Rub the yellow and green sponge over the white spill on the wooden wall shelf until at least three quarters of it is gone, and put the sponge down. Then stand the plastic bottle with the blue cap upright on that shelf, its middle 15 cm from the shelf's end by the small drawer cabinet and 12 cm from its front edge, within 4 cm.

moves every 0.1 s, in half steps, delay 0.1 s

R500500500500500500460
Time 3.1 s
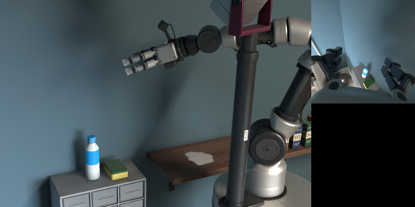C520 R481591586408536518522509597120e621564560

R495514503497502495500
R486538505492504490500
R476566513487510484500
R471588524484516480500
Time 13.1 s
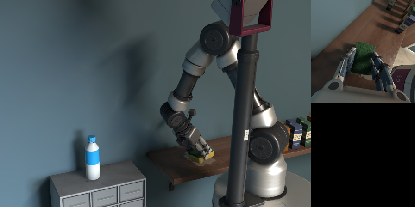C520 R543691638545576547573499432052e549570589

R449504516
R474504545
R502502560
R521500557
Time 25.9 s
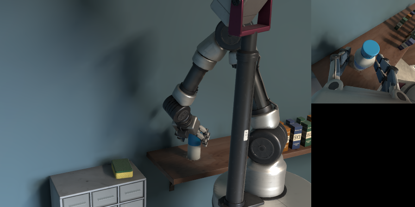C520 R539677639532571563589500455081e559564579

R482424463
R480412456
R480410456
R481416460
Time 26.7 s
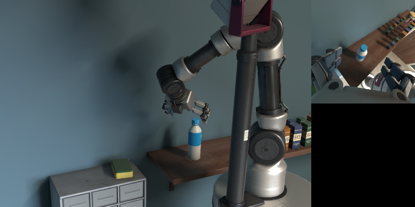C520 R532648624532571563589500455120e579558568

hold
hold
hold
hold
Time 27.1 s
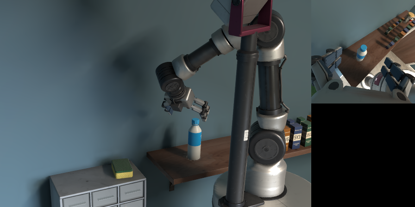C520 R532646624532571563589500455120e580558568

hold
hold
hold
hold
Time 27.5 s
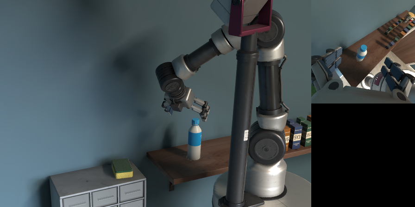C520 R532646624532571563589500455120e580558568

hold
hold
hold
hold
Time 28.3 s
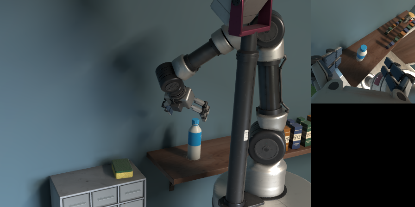C520 R532646624532571563589500455120e580558568

done
